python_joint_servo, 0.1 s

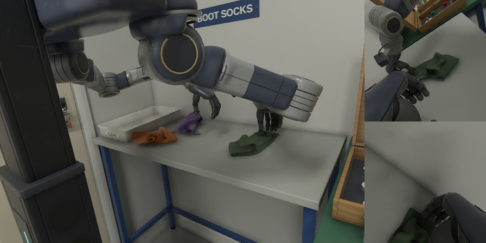R joints 29 66 -84 66 39 -58 47, 655 -153 28, 0 0 -100, 100 -3 0, 47, tips 15 17 124, 21 78 125, 4 79 125, -13 80 121, -28 81 109. L joints 33 70 -79 84 87 -65 -30, 512 35 113, 0 0 -100, -26 96 0, 44, tips 15 -17 125, 21 -76 126, 4 -77 126, -12 -77 122, -27 -79 109. Torso joints 606. Base. Camera -247 -522 384, 71 64 -29, 64 -76 -11
right.servo_j([0.504, 1.148, -1.460, 1.153, 0.684, -1.011, 0.825])
right.gripper.move(0.047)
right.move_thumb(0.015, 0.017, 0.124)
right.move_index(0.021, 0.078, 0.125)
right.move_middle(0.004, 0.079, 0.125)
right.move_ring(-0.013, 0.080, 0.121)
right.move_little(-0.028, 0.081, 0.109)
left.servo_j([0.574, 1.230, -1.380, 1.460, 1.514, -1.137, -0.525])
left.gripper.move(0.044)
left.move_thumb(0.015, -0.017, 0.125)
left.move_index(0.021, -0.076, 0.126)
left.move_middle(0.004, -0.077, 0.126)
left.move_ring(-0.012, -0.077, 0.122)
left.move_little(-0.027, -0.079, 0.109)
torso.move(0.606)
base.move(0.000, 0.000, 0.000)

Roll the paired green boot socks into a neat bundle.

right.servo_j([0.500, 1.123, -1.466, 1.133, 0.663, -0.984, 0.827])
right.gripper.move(0.048)
right.move_thumb(0.015, 0.015, 0.124)
right.move_ring(-0.013, 0.079, 0.121)
right.move_little(-0.028, 0.080, 0.109)
left.gripper.move(0.045)
left.move_index(0.021, -0.077, 0.125)
left.move_ring(-0.012, -0.076, 0.121)
left.move_little(-0.027, -0.078, 0.109)
